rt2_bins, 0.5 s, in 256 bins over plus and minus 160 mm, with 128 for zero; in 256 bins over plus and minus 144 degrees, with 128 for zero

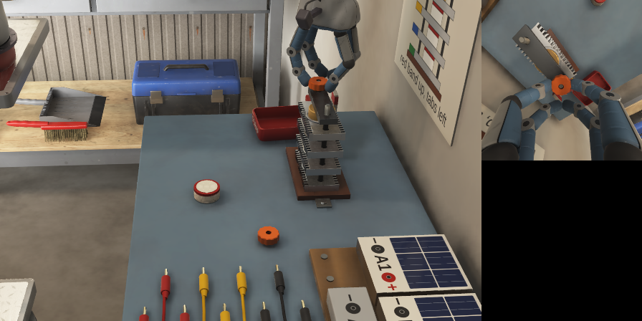R 838 -135 1002, 1 0 -100, -81 59 -1, 24, tips 19 -20 146, 18 20 146, -18 7 143, -18 -7 143. Camera 630 -1082 1455, 7 84 -54, 100 -7 1

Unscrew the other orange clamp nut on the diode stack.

0 126 129 128 128 128 135 237 128 124 129 127 135 131 128 128 128 128 128 128
